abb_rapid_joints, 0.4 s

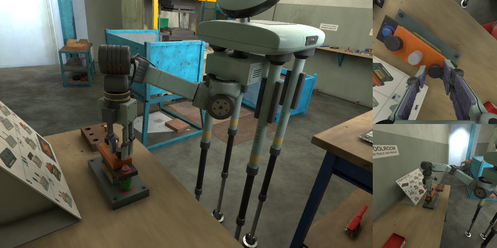R joints 53 106 -70 101 -70 105 -151, 693 4 145, 0 0 -100, -42 91 0, 32. Torso joints 615. Base. Camera 1000 522 523, -67 -60 -44, -69 72 7
MoveAbsJ [52.5,105.8,-70.4,100.6,-70.4,105.5,-151.4], vmax, fine, tool0;
g_MoveTo 32.4;
Set_torso [615.0];
Set_base [0.0,0.0,0.0];

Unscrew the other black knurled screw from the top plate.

MoveAbsJ [53.5,112.1,-72.4,98.1,-65.1,103.0,-118.1], vmax, fine, tool0;
Set_torso [614.0];
